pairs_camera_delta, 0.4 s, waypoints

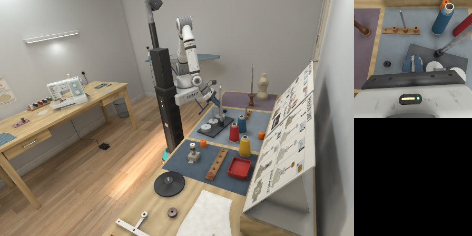R 285 -83 1267, 70 70 10, -39 50 -78, 7. Base. Camera 1493, -15 -86 -48

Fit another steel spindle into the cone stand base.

position x=+1 y=+9 z=+5 rotation rx=+0.1 ry=+0.0 rz=+0.1 grip=-7 | base forward=+0 left=+0 turn_left=+0.0
